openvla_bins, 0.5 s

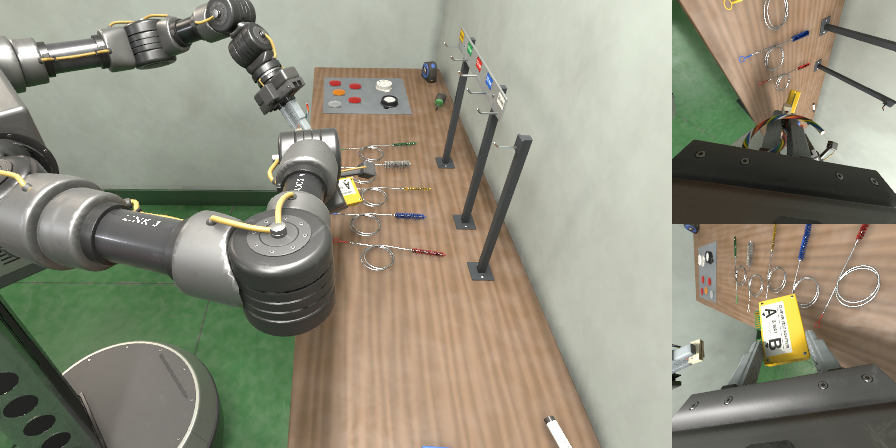R -10 -63 916, 14 11 98, 39 91 -16, 59. L -74 -211 990, 53 84 9, 65 -34 -68, 9. Camera 1534, 2 -74 -67

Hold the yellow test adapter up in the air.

109 110 138 142 106 118 114 143 157 127 128 128 128 0
